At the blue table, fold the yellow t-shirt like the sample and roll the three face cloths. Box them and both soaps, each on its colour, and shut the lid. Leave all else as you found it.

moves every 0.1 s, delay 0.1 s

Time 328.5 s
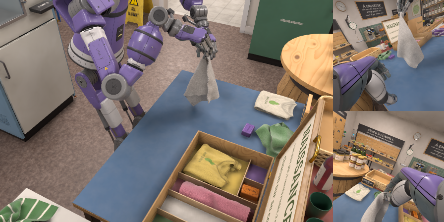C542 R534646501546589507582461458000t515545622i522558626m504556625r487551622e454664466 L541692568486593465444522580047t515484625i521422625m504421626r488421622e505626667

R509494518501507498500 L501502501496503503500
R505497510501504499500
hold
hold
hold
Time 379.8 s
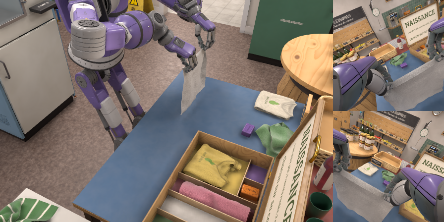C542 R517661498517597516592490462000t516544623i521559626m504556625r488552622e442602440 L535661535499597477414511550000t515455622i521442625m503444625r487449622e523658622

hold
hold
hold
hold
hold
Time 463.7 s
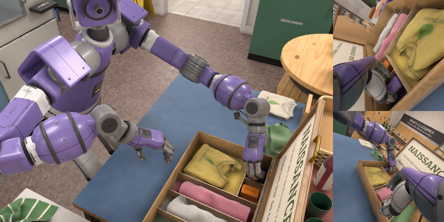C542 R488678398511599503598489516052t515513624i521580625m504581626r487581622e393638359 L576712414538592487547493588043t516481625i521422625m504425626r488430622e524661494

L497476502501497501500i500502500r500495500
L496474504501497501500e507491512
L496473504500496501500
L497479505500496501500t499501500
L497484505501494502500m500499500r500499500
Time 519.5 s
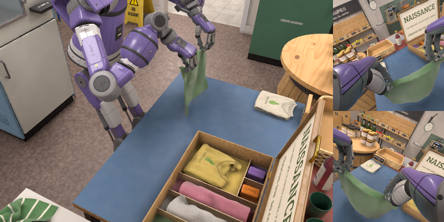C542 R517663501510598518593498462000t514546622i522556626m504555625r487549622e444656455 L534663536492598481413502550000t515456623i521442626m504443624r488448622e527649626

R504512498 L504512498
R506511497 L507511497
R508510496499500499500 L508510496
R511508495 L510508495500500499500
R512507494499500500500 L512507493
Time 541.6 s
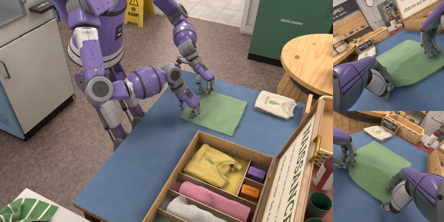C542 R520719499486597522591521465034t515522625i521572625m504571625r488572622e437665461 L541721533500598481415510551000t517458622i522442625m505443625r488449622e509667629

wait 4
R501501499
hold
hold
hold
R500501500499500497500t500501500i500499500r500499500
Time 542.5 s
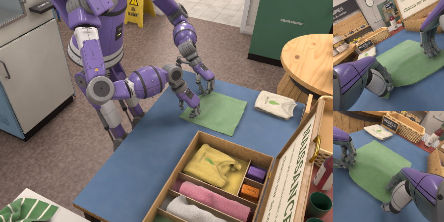C542 R520719499486597522591521465035t515522625i521572625m504571625r488572622e437665461 L541721533500598481415510551000t517458622i522442625m505443625r488449622e509667629

R500502499497500493500t500502500i500498500m500499500r500498500
R500503499497500492500t500506499
R500503500497500492500t500501500m500498500
R500502500496500491500
R499503501496500491500
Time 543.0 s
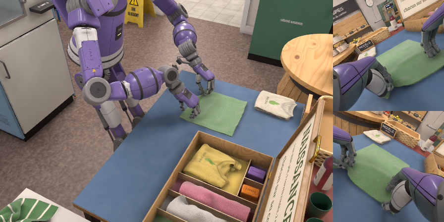C542 R521720498496598518593510464029t515526624i521570625m504570625r488570622e433666461 L541721533500598481415510551000t517458622i522442625m505443625r488449622e509667629

R499504501497500491500
R499505501497500492500
R498505500497500492500
R498504500497500492500t500501500i500498500m500499500r500498500
R499503500498500494500t501508498i500496499m500498499r500494500
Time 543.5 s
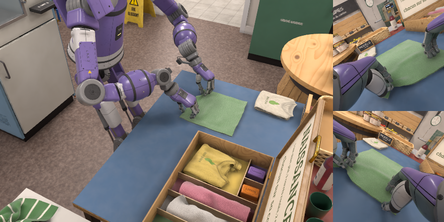C542 R521721499511599512593494464030t515524624i521570625m504569625r488570622e427669463 L541721533500598481415510551000t517458622i522443625m505443625r488449622e509667629

Rt502518495i500491498m500496499
Rt503530489i500485495m500492497
Rt503528488i499484495m500491497r500497500
R500502500t503522489i499486495m500491497r500497500
R501502500t503523488i499484494m500492498r500496500
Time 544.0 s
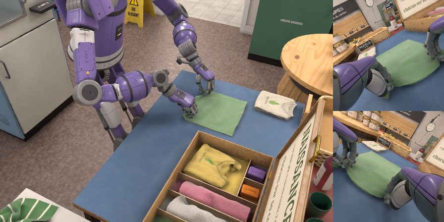C542 R521722498517598510593488464002t517544619i521560623m504562623r488565622e424669464 L541721533500598481415510551000t517458622i522442625m505443625r488449622e509667629

Rt503522489r500496500
R501502500t503521490m501493499r500495500
R501502499t503518491i501484495
R501502499t503520490i501482494m501492498r500496500
R501503499r500496500
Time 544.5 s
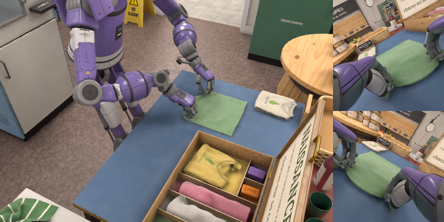C542 R521721498517598510593487465001t517544620i521561624m505559624r488560622e425669464 L541721533500598481415510551000t517458622i522442625m505443625r488449622e509667629

R502503499t503525487i499480492m500491497
R502503499t503526486i498479492m500491496r500497500
R502503499t503528484i498478491m500490496r500497500
R502503499t503531482i498476489m500489495
R502503499t503532481i496476489r500498500
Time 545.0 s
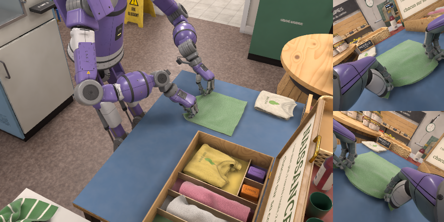C542 R522721498517598510593487465000t520543621i527559625m504557624r488556622e426670464 L541721533500598481415510551000t517458622i522442625m505443625r488449622e509667629

R503503498m501489495r500498500
R503503498t503532480i496475488
R502503499500501501500i497474488r500499500
hold
hold
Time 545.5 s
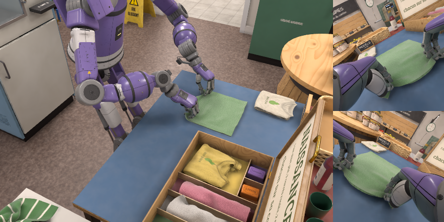C542 R523721498517598510593488464000t518544621i521560625m505555624r488552621e426670464 L541721533500598481415510551000t517458622i522442625m505443625r488449622e509667629

R500503499501500501500
hold
hold
R501499499 L501500500
R502495498 L502495500500500500500
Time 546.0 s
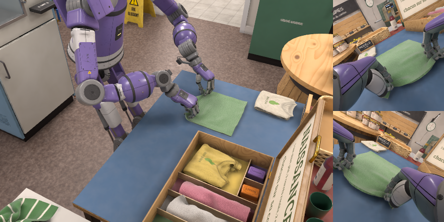C542 R523721497516598510593488464000t518544621i521560625m505555624r488552621e427670464 L541721533500598481415510551000t517458622i522442625m505443625r488449622e509667629

R504488498500501500500e504495495 L504489499t504464479e506495501
R504482498t503530483i499475489m500490496 L504483499499499499500t503467481i497524489m500512494e507493501
R504478498500501499500t502523488i499479492m500492497 L504479499t502473487i498520492m500510496
R503477498t500516493i499484494m500494498 L503477499499499499500t501480492i498516494m500508497
R503476498t500513495i500486495m500495498r500499500 L503476498t499484494i496513495r500501500
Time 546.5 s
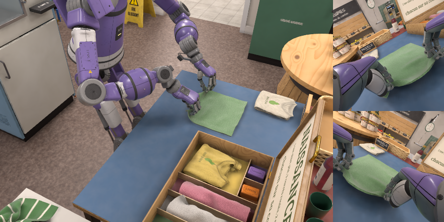C542 R525715497517598510592488463000t518544622i521560626m504556624r488553621e429667462 L542715533501598481414511550000t518458623i524443626m504442625r488449622e512664630

R502474498 L502474499500500499500t498483493
R502472499 L502472499500500499500i497514495
R502469500499500500500 L502469499
R501468500e509491492 L502468499
R501468499500500499500e509490492 L501468500500500500500
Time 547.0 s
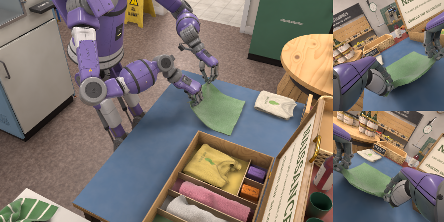C542 R526699496517598509592487463000t518543622i522560626m504556625r488552621e432663458 L544699532503598480414513550000t517458623i521442626m504444625r488449622e516660630

R501467499e509490492 L501467500
R501468500e510490494 L501467499
R500471500 L500471499
R500472500 L499472500e510488497
R498472501501500502500 L498473501500500502500
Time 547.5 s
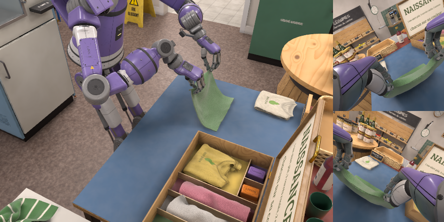C542 R526683496518598510592487463000t518543622i522560626m504556625r488552621e437658455 L544683532504598480414513550000t517458623i521442626m504444625r488449622e521655628

R496472502502500502500 L496472502500500503500
R495473502502500502500 L495473503500500503500
R493475503502500502500 L493474504500500503500
R493477504502500502500 L493477504501500503500
R492480505503500502500 L492481504501500503500
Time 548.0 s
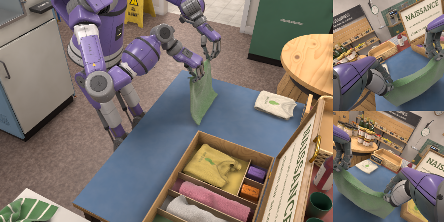C542 R524670497516598512592490462000t518543622i522560626m504556625r488552621e441655454 L542670533500598479414510550000t517458623i521443626m504444625r488449622e525651627

R492485504503500503500 L492485504501501503500
R491488504503500503500 L492488505501501504500
R492491504502500503500 L492491505501500504500
R491494505502499504500 L491494504501500504500
R493496504502499503500 L492496503501500504500
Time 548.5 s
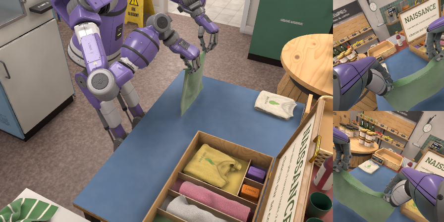C542 R520662499511598517592496462000t518543622i522560626m504556625r488552621e444652453 L537662535494598481414505550000t517458623i521443626m504444625r488449622e527648626

R495498503502500502500 L494498503501500503500
R497499501 L497499502
hold
hold
hold
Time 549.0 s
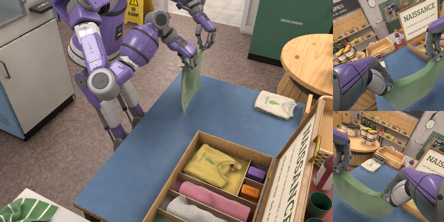C542 R517661500508598519593500462000t518543622i522560626m504556625r488552621e444651453 L535661537490598482414500550000t517458623i521443626m504444625r488449622e528647626

hold
hold
hold
hold
hold
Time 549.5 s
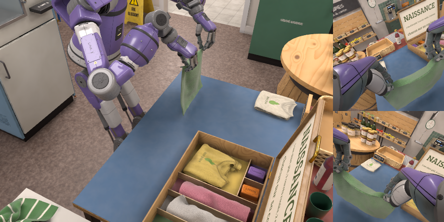C542 R517661500508598519593500462000t518543622i522560626m504556625r488552621e444651453 L535661537490598482414500550000t517458623i521443626m504444625r488449622e528647626

hold
hold
hold
hold
hold
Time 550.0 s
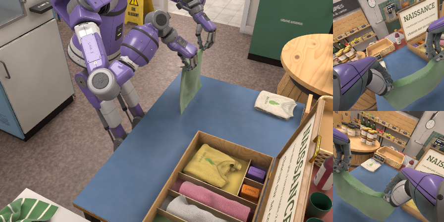C542 R517661500508598519593500462000t518543622i522560626m504556625r488552621e444651453 L535661537490598482414500550000t517458623i521443626m504444625r488449622e528647626

hold
hold
hold
hold
hold
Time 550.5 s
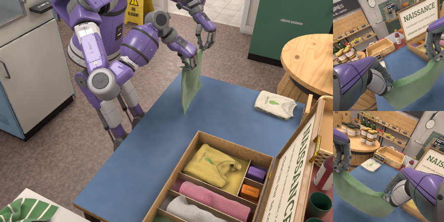C542 R517661500508598519593500462000t518543622i522560626m504556625r488552621e444651453 L535661537490598482414500550000t517458623i521443626m504444625r488449622e528647626

hold
hold
hold
hold
hold
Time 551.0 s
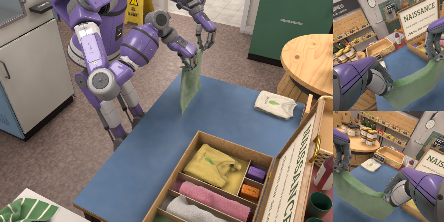C542 R517661500508598519593500462000t518543622i522560626m504556625r488552621e444651453 L535661537490598482414500550000t517458623i521443626m504444625r488449622e528647626

hold
hold
hold
hold
hold
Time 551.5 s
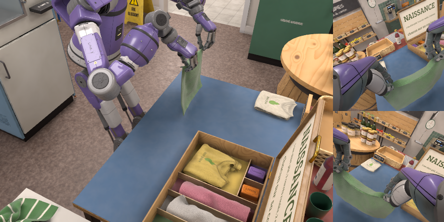C542 R517661500508598519593500462000t518543622i522560626m504556625r488552621e444651453 L535661537490598482414500550000t517458623i521443626m504444625r488449622e528647626

hold
hold
hold
hold
hold
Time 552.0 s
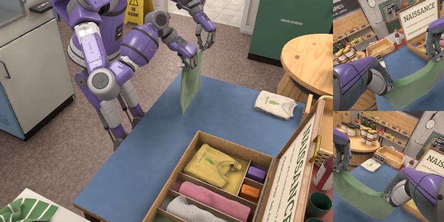C542 R517661500508598519593500462000t518543622i522560626m504556625r488552621e444651453 L535661537490598482414500550000t517458623i521443626m504444625r488449622e528647626

hold
hold
R500503500 L500503500
R500507500 L500507500
R501511500 L501510499
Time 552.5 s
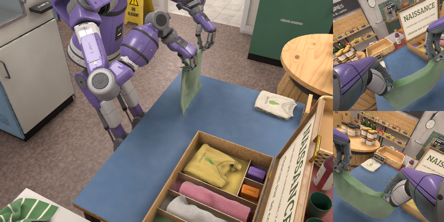C542 R517663500508598519593500462000t518543622i522560626m504556625r488552621e444652453 L535663537490598482414500550000t517458623i521443626m504444625r488449622e527648626

R502512499 L502512499
R503513498 L504513498
R504511497 L505512498
R506510497 L506510497
R508509497499500500500e500500499 L507509496
